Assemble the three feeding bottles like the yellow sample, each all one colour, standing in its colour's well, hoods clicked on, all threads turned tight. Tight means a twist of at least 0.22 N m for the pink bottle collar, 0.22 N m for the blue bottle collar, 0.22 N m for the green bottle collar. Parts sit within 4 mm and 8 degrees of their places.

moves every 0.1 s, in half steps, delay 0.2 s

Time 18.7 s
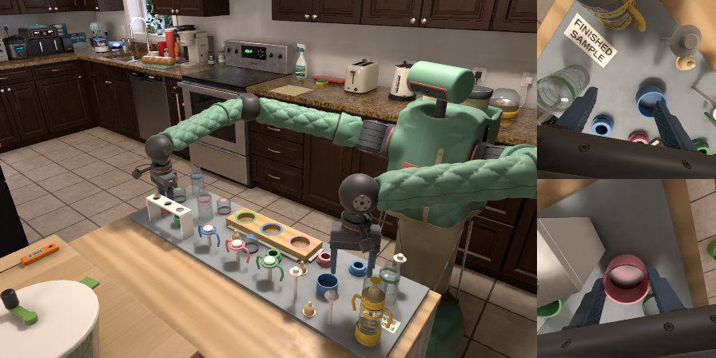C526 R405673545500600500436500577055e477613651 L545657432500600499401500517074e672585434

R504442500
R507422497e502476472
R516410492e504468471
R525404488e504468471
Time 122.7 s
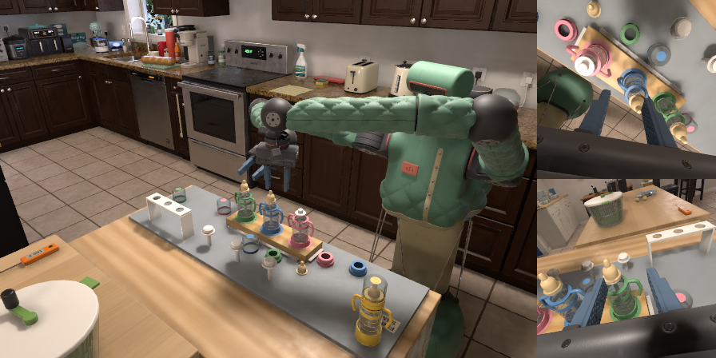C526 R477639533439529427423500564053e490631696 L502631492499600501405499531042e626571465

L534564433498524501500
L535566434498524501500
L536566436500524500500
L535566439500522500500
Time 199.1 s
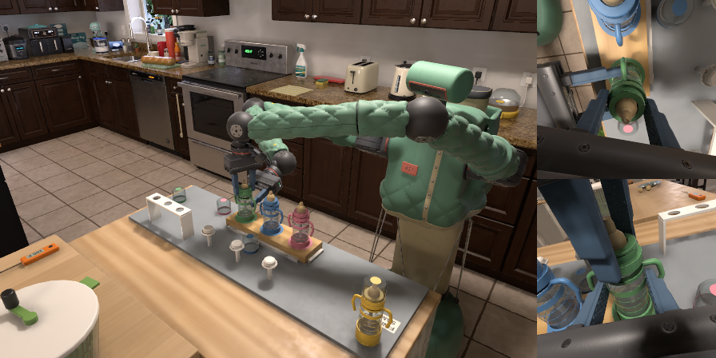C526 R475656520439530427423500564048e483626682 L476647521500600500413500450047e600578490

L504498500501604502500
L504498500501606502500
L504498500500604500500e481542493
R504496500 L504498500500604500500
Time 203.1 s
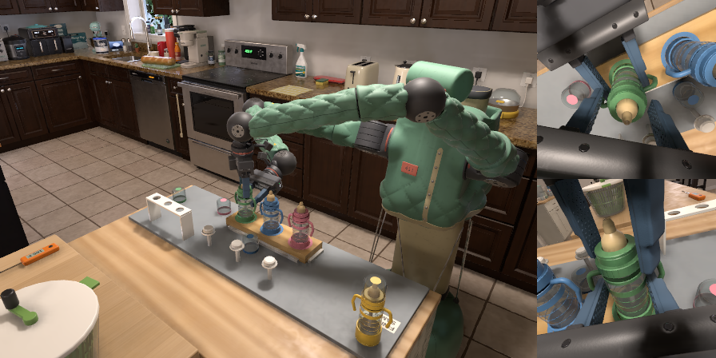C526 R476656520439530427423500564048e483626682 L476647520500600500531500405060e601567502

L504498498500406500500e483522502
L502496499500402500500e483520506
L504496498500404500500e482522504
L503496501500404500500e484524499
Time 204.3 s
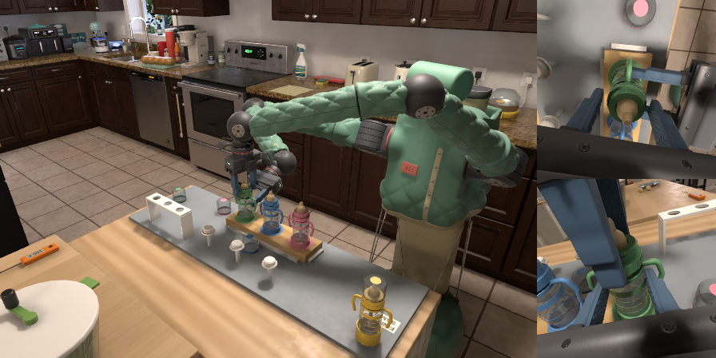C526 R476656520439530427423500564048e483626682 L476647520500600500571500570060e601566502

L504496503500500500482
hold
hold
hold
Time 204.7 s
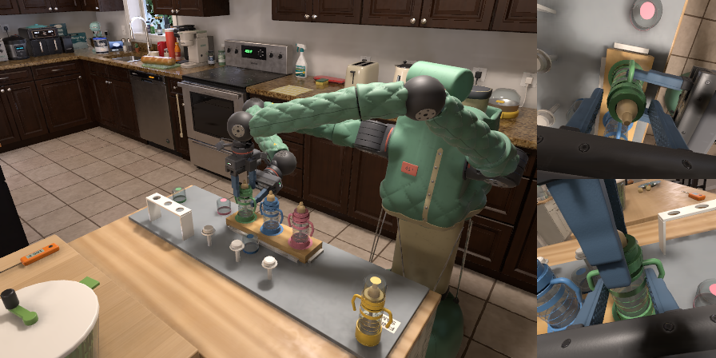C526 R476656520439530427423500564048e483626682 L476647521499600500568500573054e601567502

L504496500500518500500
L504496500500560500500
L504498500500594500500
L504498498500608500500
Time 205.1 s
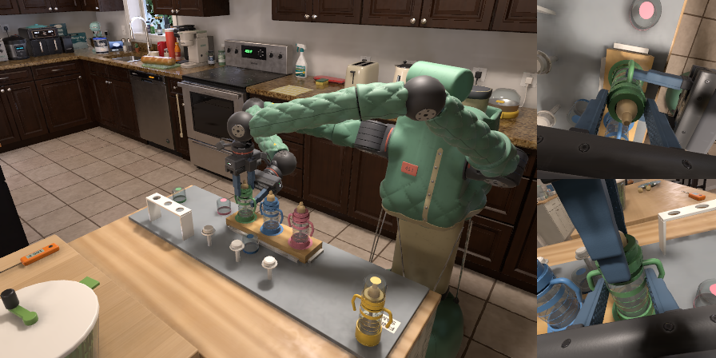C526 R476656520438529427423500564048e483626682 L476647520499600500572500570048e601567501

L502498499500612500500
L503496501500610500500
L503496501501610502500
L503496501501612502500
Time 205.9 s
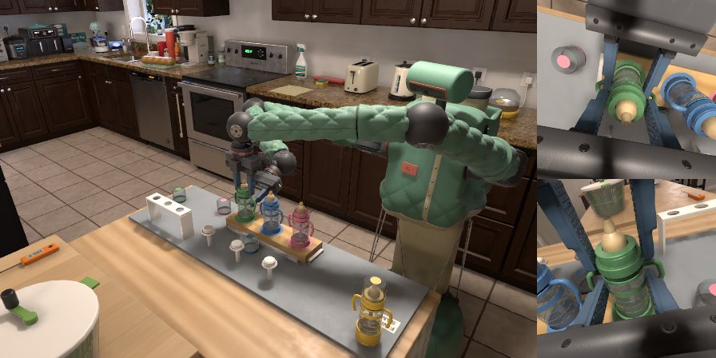C526 R475656520438530427424500565048e483626682 L476647520500600500569500428048e599581487

L503498501501610502500
L503496501499612503500e482540495
L503496501499610503500
L501496502498612501500
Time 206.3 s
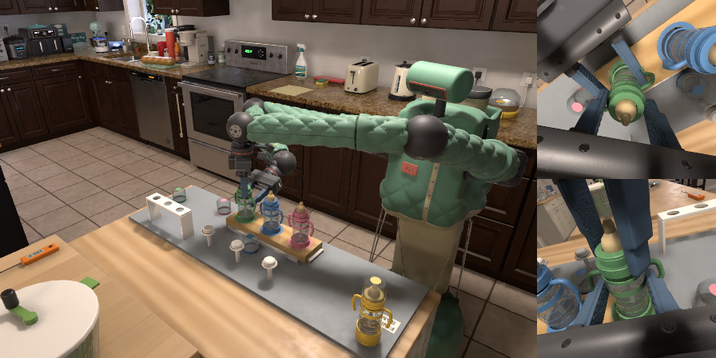C526 R475656520438529427424500565048e483626682 L476647520500600501494501400048e598588483

L501498502500612500500
L501498502501610502500e481536502
L504498503501612502500
L504496503499610503500
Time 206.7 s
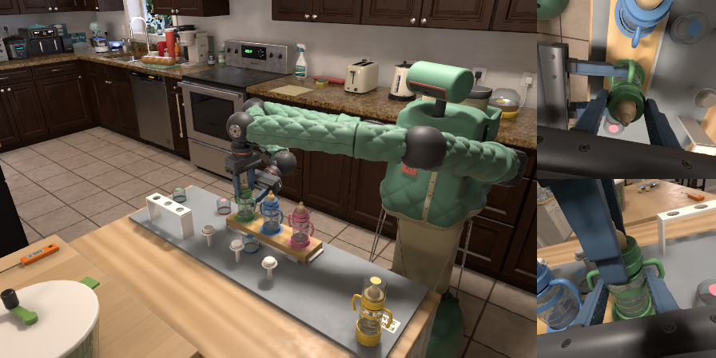C526 R475656520438529427424500565048e483626682 L476647520500600500423501436048e597594480

L502498504499610503500
L502498504501612502500
L504498503501612502500
L504496503501612502500
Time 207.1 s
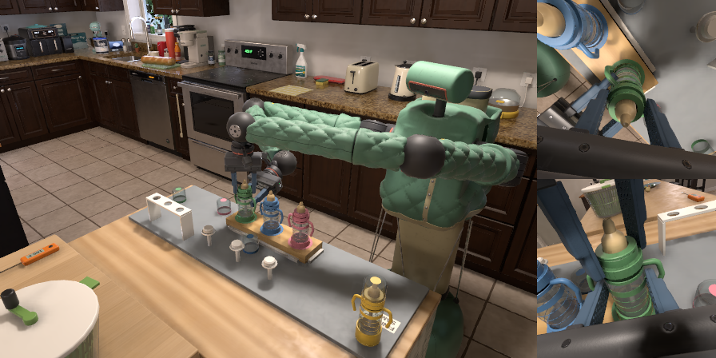C526 R475656520438529427424499565048e483626682 L476648520500600500401500512048e596599478

L504496503501614502500e484526508
L504496503500610500500
L504496503500604500500
L503498501501590502500
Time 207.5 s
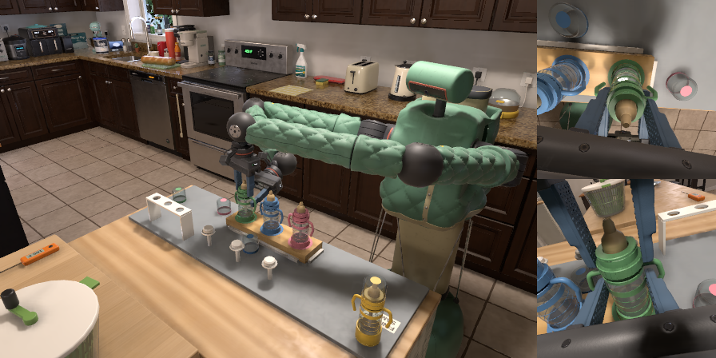C526 R476656520438529427423499564048e483626682 L476648520500600500442500582048e596603477

L503498501501564502500
L503496501500532500500
hold
hold
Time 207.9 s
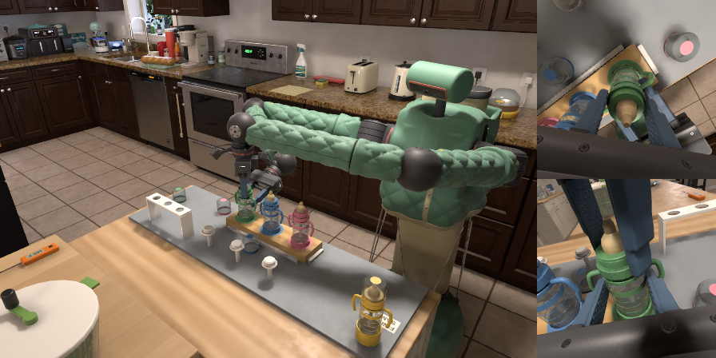C526 R476656520438530427423499564048e483626682 L476648520499600500503500600048e595606476

hold
L504496500500500500512
hold
hold
hold
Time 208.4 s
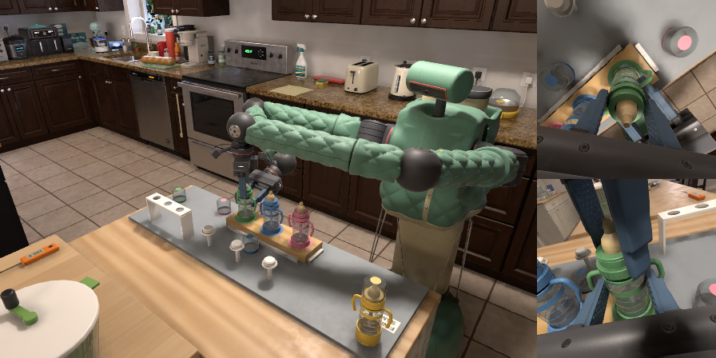C526 R476656520439530427423500564048e483626682 L476648520500600500507500600048e595606476

hold
hold
L503496501500482500500
L503496501500440500500
L503496501501406502500
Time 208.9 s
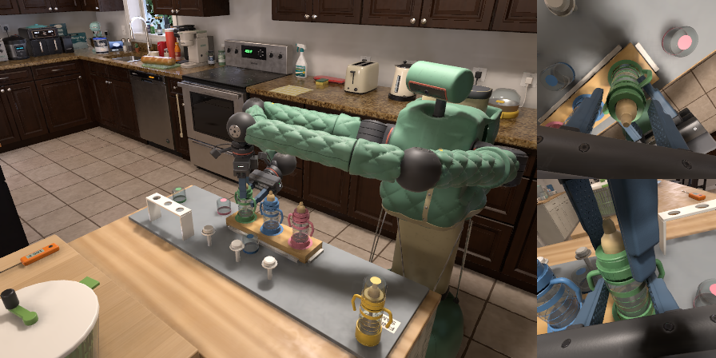C526 R476656520439530427423500564048e483626682 L476648520500600500507500600060e595606476

L504496500501392502500
L504498500502388499500e493490517
L504498500502390499500
L503496501500388500500
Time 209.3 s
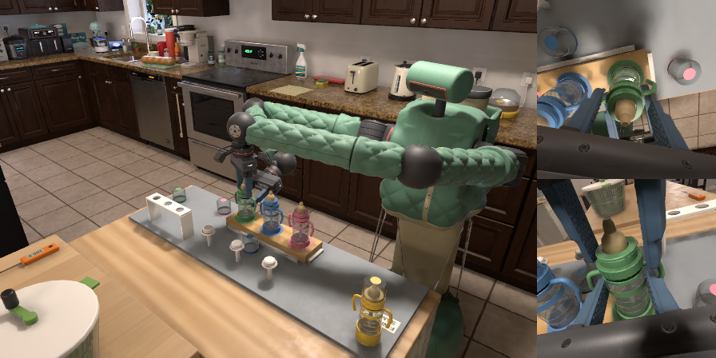C526 R476656520439530427423500564048e483626682 L476648520499600500449500586060e596604477

L503496501500388500500
L503496501500388500500
L504496500500388500500
L504496500501388502500e493484519
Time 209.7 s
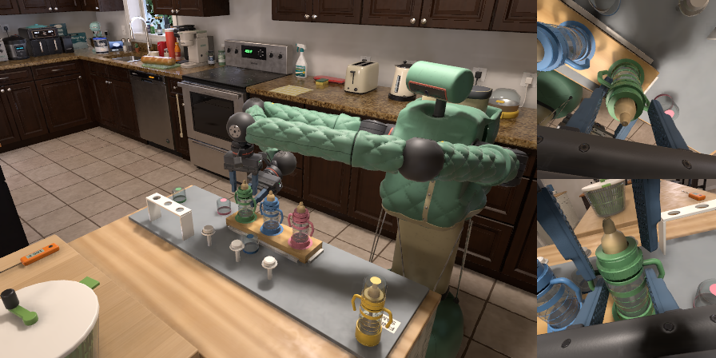C526 R476656520439530427423500564048e483626682 L476648521500600500403500522060e596600478

L504498500501390502500
L504494500500390500500
L503496501502388499500
L503496501500388500500
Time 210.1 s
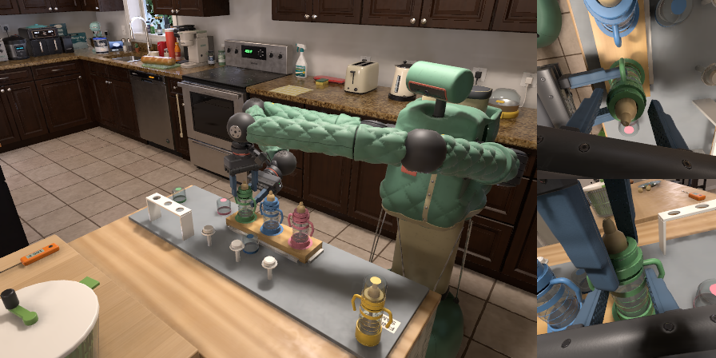C526 R476656520439530427423500564048e483626682 L476648520499600500417500444060e597594480

L503496501500390500500e491484527
L503496501500390500500
L504496500500390500500
L504496500500390500500
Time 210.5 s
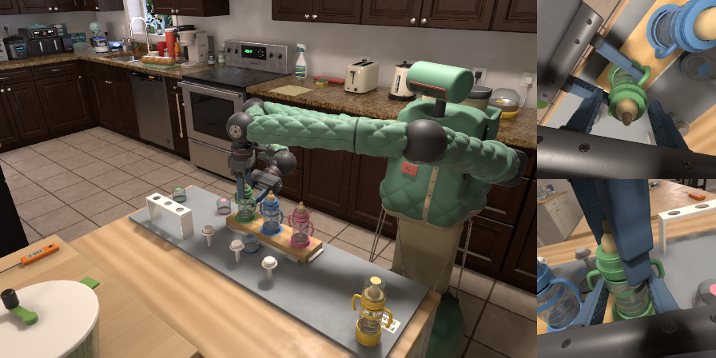C526 R475656520439530427423500564048e483626682 L476648520500600500486500401060e598589483

L504496498500390500500
L504496498500388500500e489482532
L503496501500388500500
L504496503500390500500
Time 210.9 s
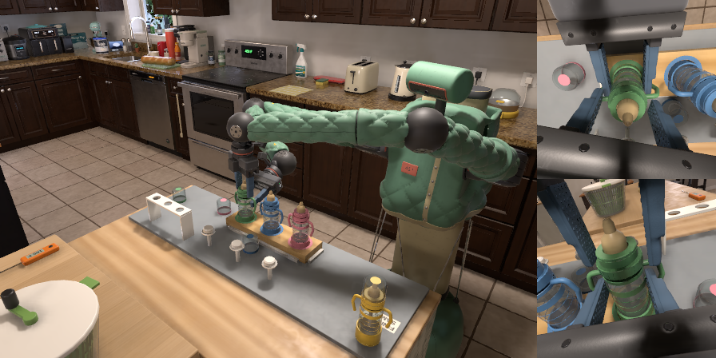C526 R476656520439530427423500564048e483626682 L476648520500600500563500422060e599583486

L503496501500390500500
L504496500500388500500
L504496500500388500500e487484542
L504496500500398500500
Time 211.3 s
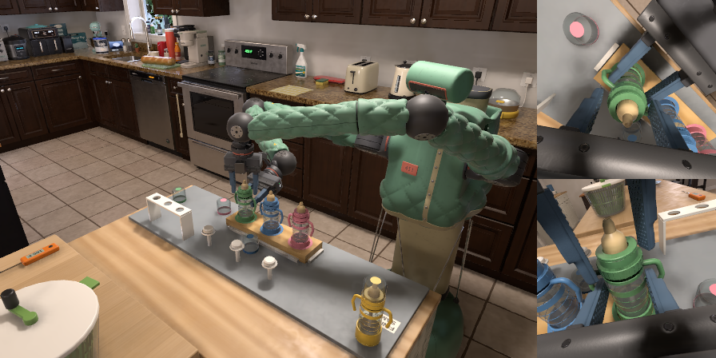C526 R476656520439530427423500564048e483626682 L476648521500600500600500492060e600576492

L503496501500412500500
L502496499500436500500
L504496498500468500500
hold
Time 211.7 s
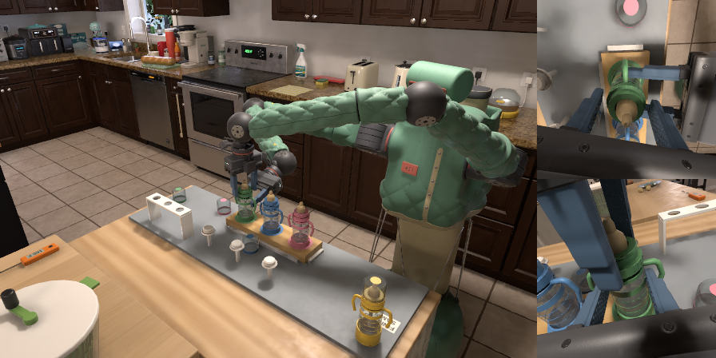C526 R476656520439530427423500564048e483626682 L476648521500600500578500563060e600569499

hold
L503498501501502502478
L503498501
hold
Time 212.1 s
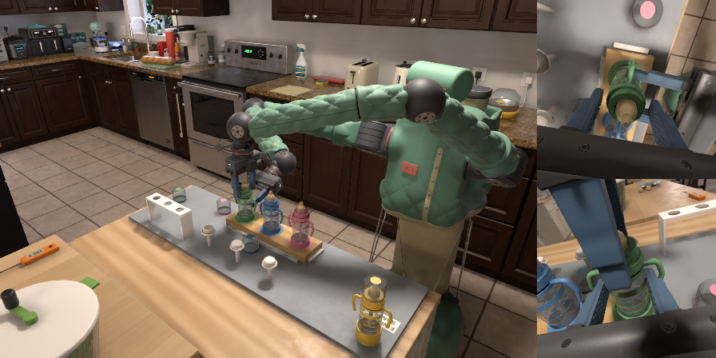C526 R476656520439530427423500564048e483626682 L476648520500600500568500574060e601568500

hold
hold
hold
L504496500500516500500
L504496500500558500500
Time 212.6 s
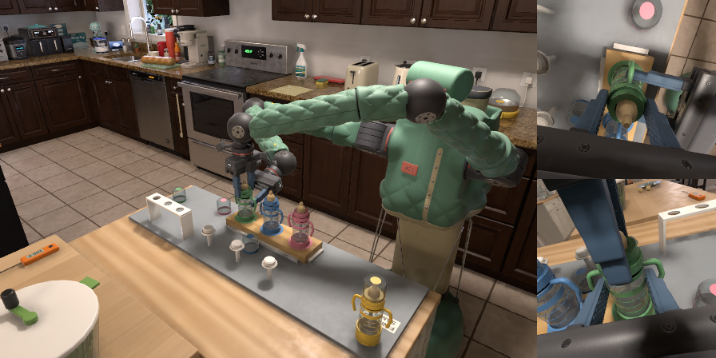C526 R476656520438530427423500564048e483626682 L476648521499600501568500573048e601568500

L504496498500594500500
L504498498498610501500
L504498498498610501500
L503496501498610501500e481548483
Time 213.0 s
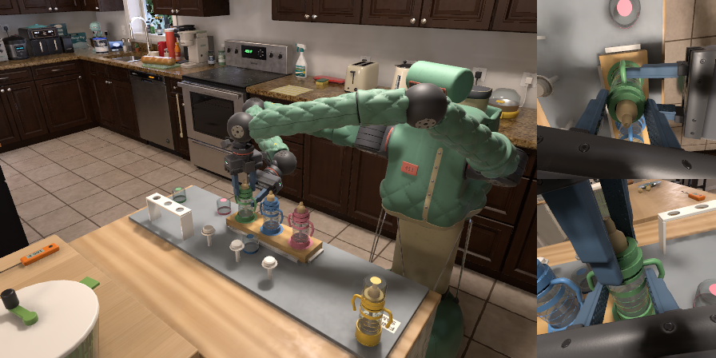C526 R476656520438530427423500564048e483626682 L476648521500600501591500542048e600571496

L503496501501610502500
L503496501501610502500
L502496499501612502500
L502496499499612503500e481544489
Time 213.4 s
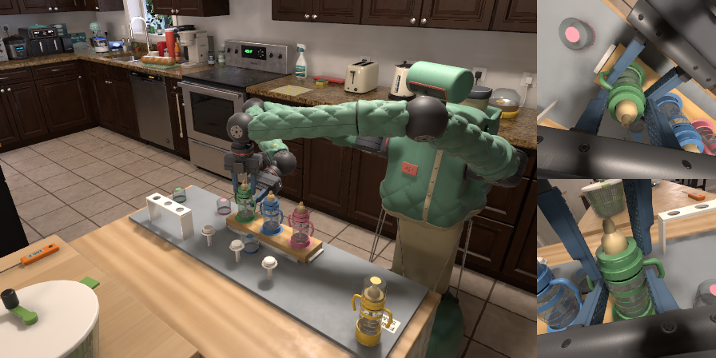C526 R475656520438530427424500564048e483626682 L476648521500600500593500464048e600578490

L502496499501610502500
L503496501501608502500
L503496501501610502500
L501496502501612502500
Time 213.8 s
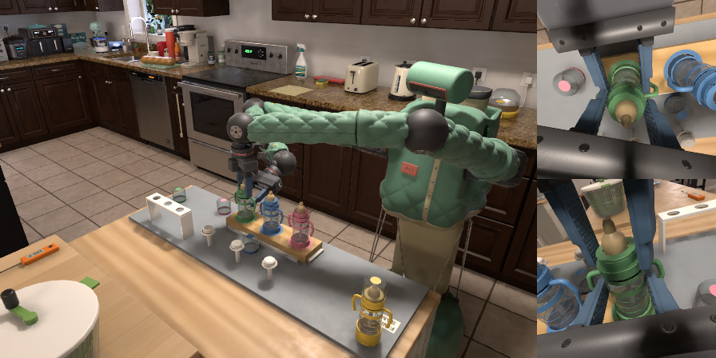C526 R475656520438530427424500565048e483626682 L476648520500600500537500407048e599585485

L501498502501612502500e481540498
L501496502501610502500
L502496504501610502500
L502496504501610502500
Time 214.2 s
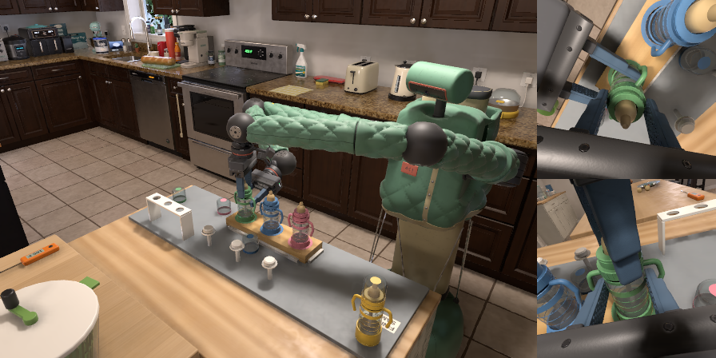C526 R475656520438530427424500565048e483626682 L476648520500600500457500409048e598591481

L502496504501610502500
L504496503501612502500
L504498503501610502500
L502498504501610502500e483532506
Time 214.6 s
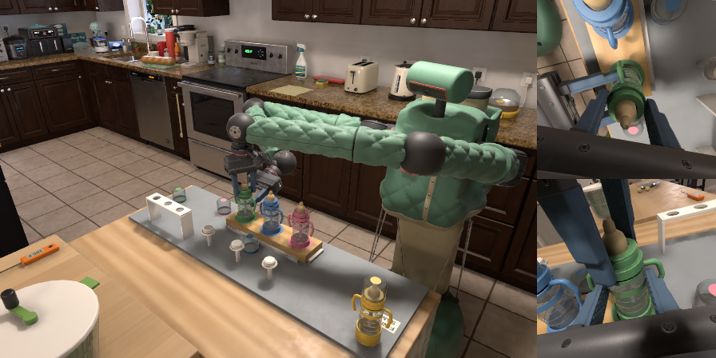C526 R475656520438529427424500565048e483626682 L476648520500600500405500469048e597597479

L502496504501608502500
L504496503501610502500
L504498503501602502500
L504496503500580500500
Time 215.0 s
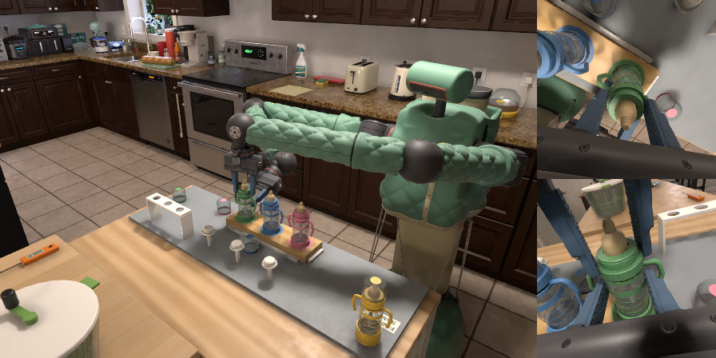C526 R475656520438529427424499565048e483626682 L476648520500600500412500547048e596602477

L504496503500560500500
L503496501501546502500
L503496501501536502500
L504496500500520500500
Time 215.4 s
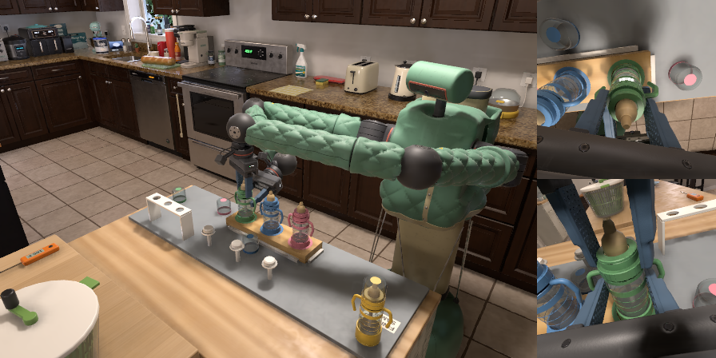C526 R475656520438529427424500565048e483626682 L476648520500600500454500589047e595605477

hold
hold
hold
L503496501
L503496501500508500500
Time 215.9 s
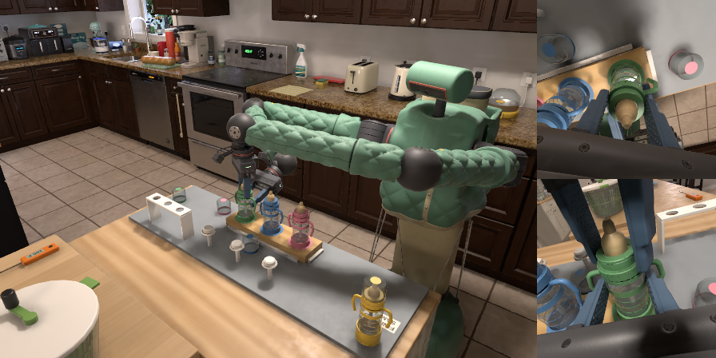C526 R475656520437530428425500566048e483626681 L476648520500600501468499595046e595606476

L503496501500516500500
L504496500498520501500
hold
hold
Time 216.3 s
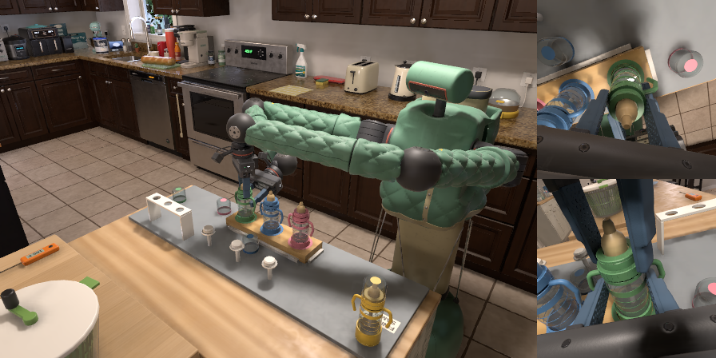C526 R475656520437530428425500566048e483626681 L476648520500600501473499596047e595606476

R504496500500494500510 L503496501500506500513
R504496500500494500505
hold
hold
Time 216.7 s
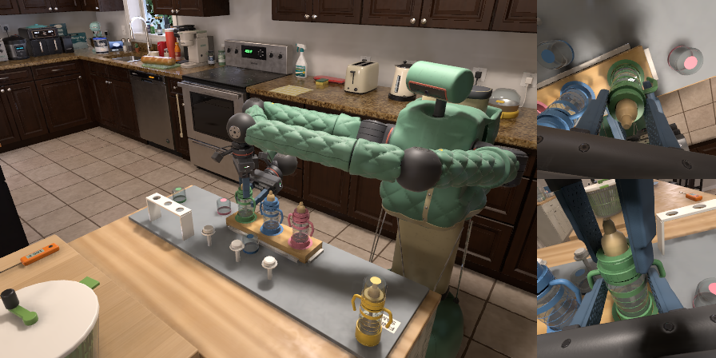C526 R475656520437529428424500565057e483626681 L476648520500600500476500597047e595606476

hold
R510494506500500500500 L504486498
R517492516 L504472498
R522490523 L505448496501496502500
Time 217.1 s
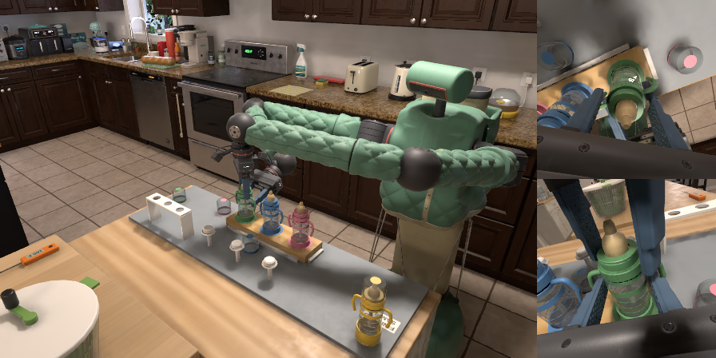C526 R476656520439529427423500564053e483627682 L476648520500600500477500597060e595606476

R523488525 L505428493501492502500
R523488525e510504520 L507424479500486500500e496468524
R522488523 L509436469500478500504
R515476517 L510460457500470500500
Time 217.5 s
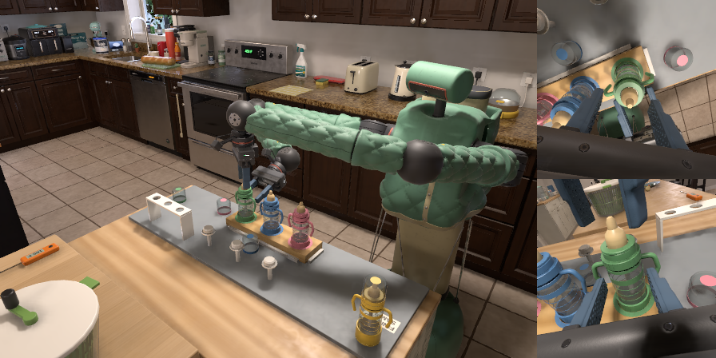C526 R480654525439529427423500564053e485628686 L476637519499600501474499596060e596602478

R506460508 L510486451500468500500
R493438503503502496500 L510510446500466500500
R479424508508504494500 L511524448500464500500
R466426516514508489500 L510532451500466500500
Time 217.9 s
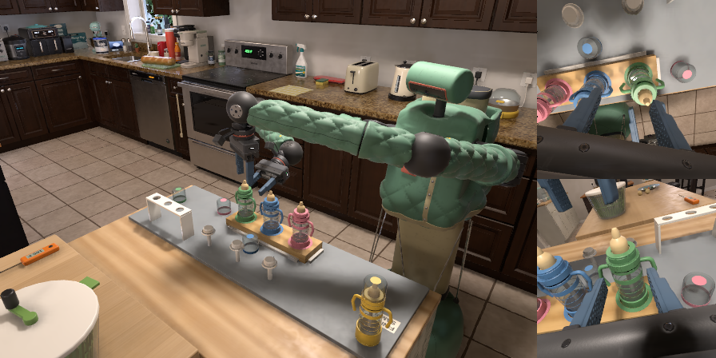C526 R481649528439530427423500564053e486628690 L478630509500600501453499588064e599596477

R452440525518512482511e504474503 L510536451500464500500
R443466530521512479500e504474500 L511542453500464500500
R438488532525512477500e501484497 L512546450500466500500
R434508534524514475500e498490492 L511556453500468500500
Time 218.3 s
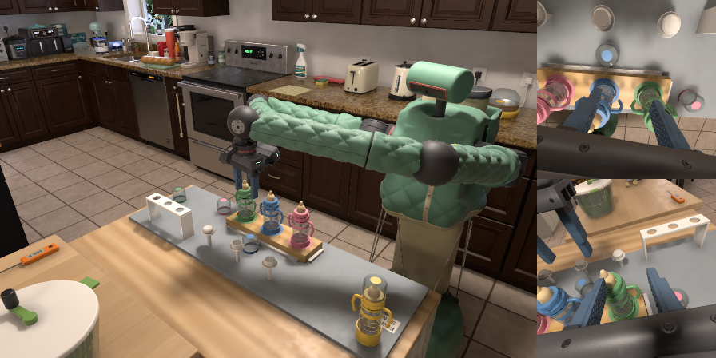C526 R473635532438544435428500569053e487624691 L479638499500600501431499573064e602599471

R434518534524516475500 L508564456500470500500
R435522536524516475500 L509564467500476500500
R437522535523514474500 L507558479500484500500
R439522534520514473500 L506540488500492500500
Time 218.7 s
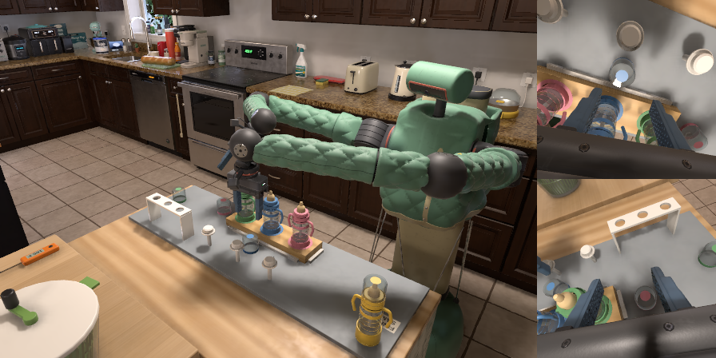C526 R458638539442565451435500576064e488621691 L481652489500600501416500555064e605605464

R438522537520514473500 L505524496
R438522537520514473500e491480471 L504510498
R437522535520516473500
R439518534517516472500
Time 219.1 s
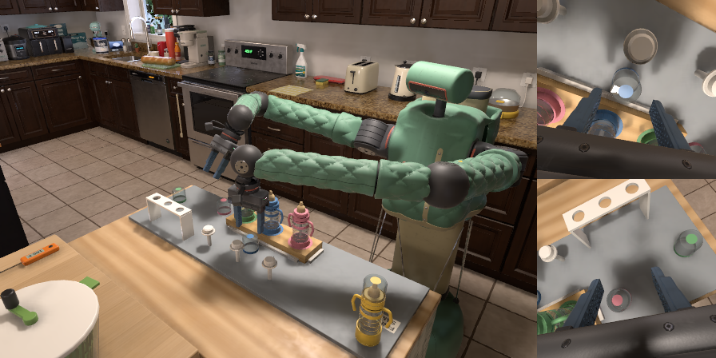C526 R444644546454582467443501582064e487620688 L481660487500600501414500550064e606610462

R440520533517514472500
R440520533517514472500
R442520532517514470500e486478451
R442522532517514470500
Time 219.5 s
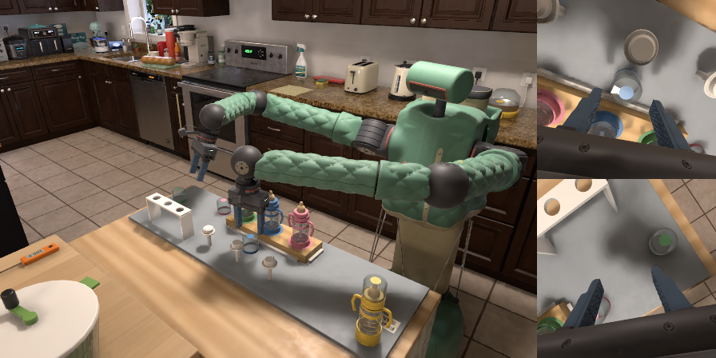C526 R430649553470594483452501588064e485616683 L481660486500600501414500550064e606610461

R442522532515514471500
R453526527510512475500
R462528523508510480500
R477522516506506488500
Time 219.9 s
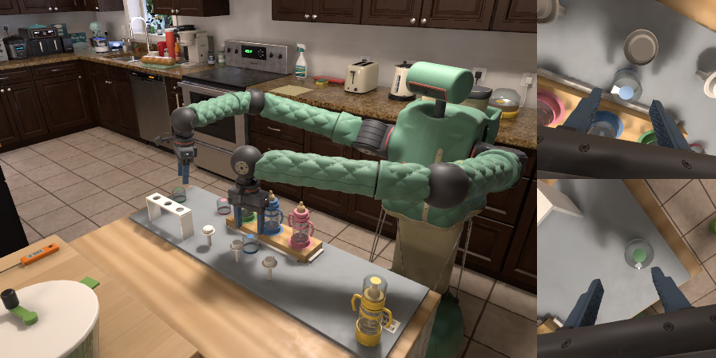C526 R417655560491600496462500592064e483613674 L481660486500600501414500550064e606610461

R486514509504504494500
R497502504501502497500
hold
hold
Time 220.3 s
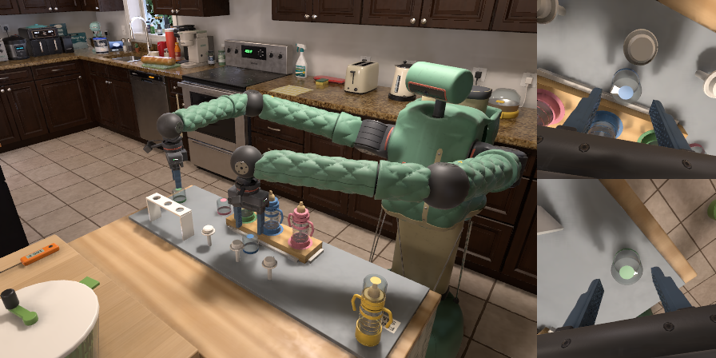C526 R412660563500600500466500594064e481614670 L481660486500600501414500550064e606610461

hold
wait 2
L503514501
L504534500
L504552500
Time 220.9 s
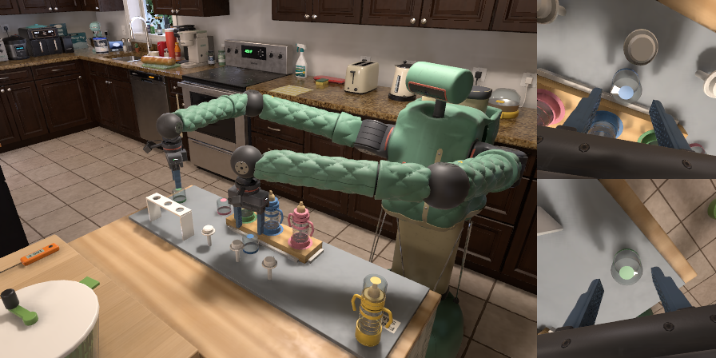C526 R412660563500600500466500594064e481614670 L481660486500600501414500550064e606610461

L503556501
L503548501
L503530501
L503514501
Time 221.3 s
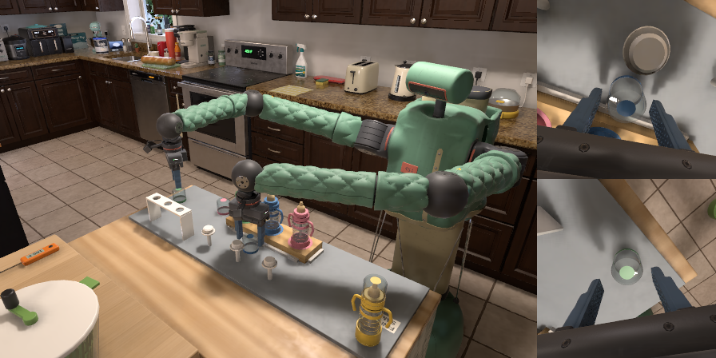C526 R412660563500600500466500594064e481614670 L481672486500600501414500550064e606616460

R504496500
hold
L503496501498498501474
hold
R503496501 L503496501500500500500
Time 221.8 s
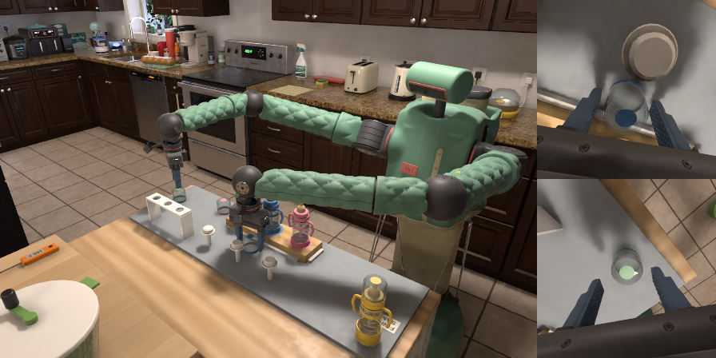C526 R412660563500600500466500594064e481614670 L481675486500600501414500550064e606618459

hold
hold
hold
L504490500
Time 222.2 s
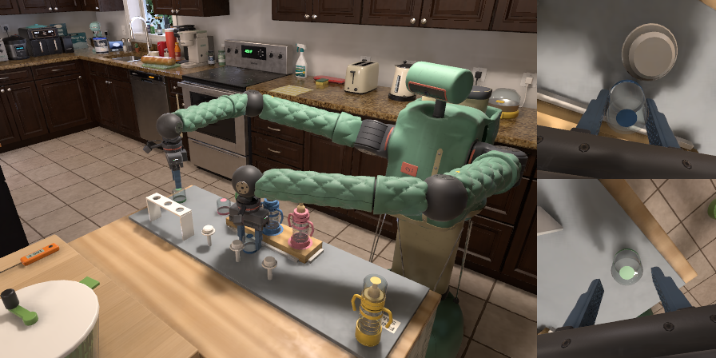C526 R412660563500600500466500594064e481614670 L481675487500600500413500550046e606618459

L504480500
L504460500e488488517
L503440501
L504420503
L507410505
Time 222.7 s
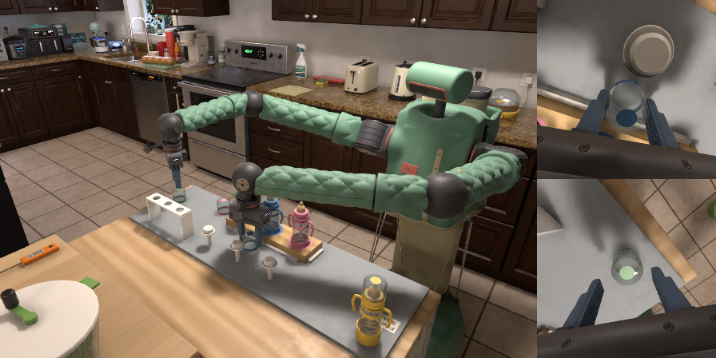C526 R412660563500600500466500594064e481614670 L481671486500600500413500550046e606615460

L512402507
L517400512
L522402518
L527404525
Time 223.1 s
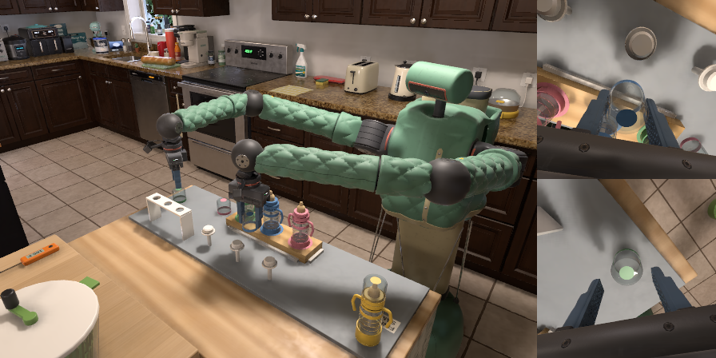C526 R412660563500600500466500594064e481614670 L482654487500600500413500550046e607606462

L535408532
L544418541e508462512
L545440543e510470506
L543470539
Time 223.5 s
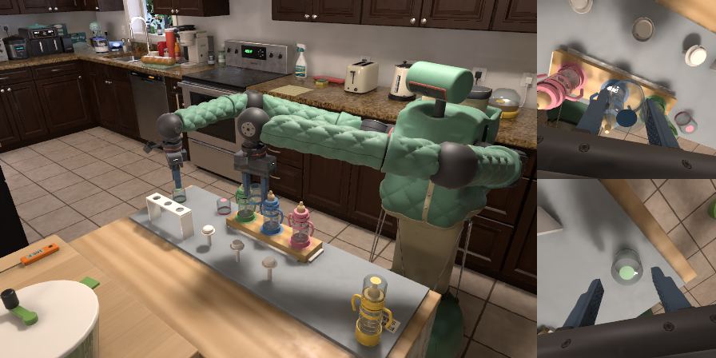C526 R412660563500600500466500594064e481614670 L487634492500600500413500550046e611596463

L535504532
L524532522
L513544514
L508546507
